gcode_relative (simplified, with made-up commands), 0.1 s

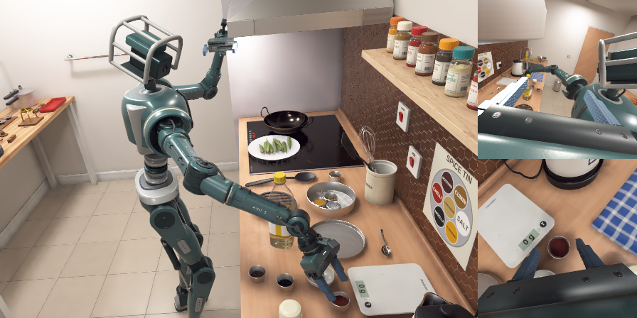R 365 -821 981, 32 -48 -82, -82 -57 2, 70. L 330 65 1447, -37 -93 -7, -93 38 -1, 110. Base. Camera -41 -1429 1805, 23 84 -49, 95 -31 -9

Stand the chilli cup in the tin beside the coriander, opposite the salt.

T1 G91 G1 X1.9 Y-2.5 Z-8.9 A0.0 B0.0 C0.0 S62.0
